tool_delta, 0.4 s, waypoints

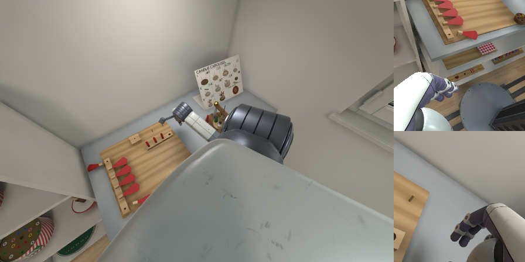R -110 629 516, 6 100 7, -42 -4 91, 28, tips 15 26 125, 24 68 126, 7 69 126, -10 40 66, -22 39 60. L -262 515 -301, 68 74 1, 41 -37 -83, 96, tips 15 12 123, 21 -106 124, 4 -106 125, -13 -107 122, -28 -104 102. Base. Head -58 55. Camera 1522, 0 82 57, 100 0 0

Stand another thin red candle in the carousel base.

R629500503503510476501t500500500i500500500m500500500r500500500l501500500 L500500500 B500500500 E500500
